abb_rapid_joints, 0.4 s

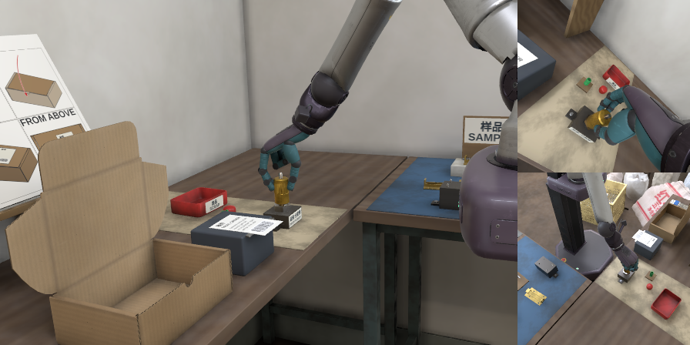R joints 43 49 7 91 60 20 -95, 558 -284 88, 0 -1 -100, 100 2 0, 24, tips 15 25 124, 24 64 125, 6 63 125, -10 42 56, -22 42 51. Torso joints 674. Base. Camera 93 828 431, 41 -88 -25, -91 -41 -6
MoveAbsJ [43.2,49.4,7.5,91.3,60.0,20.0,-95.2], vmax, fine, tool0;
g_MoveTo 23.7;
Set_thumb [14.6,25.0,124.0];
Set_index [24.2,63.9,124.8];
Set_middle [5.8,63.4,124.9];
Set_ring [-10.4,42.2,56.1];
Set_little [-21.9,41.6,50.8];
Set_torso [674.0];
Set_base [0.0,0.0,0.0];

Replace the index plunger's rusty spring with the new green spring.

MoveAbsJ [44.4,63.3,7.6,61.9,32.4,67.1,-117.5], vmax, fine, tool0;
g_MoveTo 8.7;
Set_thumb [17.7,53.4,114.8];
Set_index [22.0,50.8,120.2];
Set_middle [5.4,49.8,119.1];
Set_ring [-10.6,42.4,55.9];
Set_little [-21.5,41.6,50.8];
Set_base [-0.1,0.2,0.0];
